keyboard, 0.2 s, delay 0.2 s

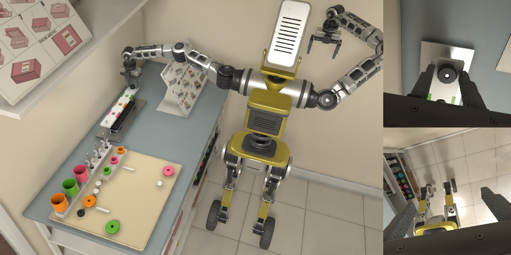R 655 835 1391, 0 100 0, 94 0 -34, 110. L -316 1126 1493, 0 100 0, 93 0 -37, 42. Base. Camera 1250, 1 70 72, 100 -2 0

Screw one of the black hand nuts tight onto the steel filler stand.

L> q24
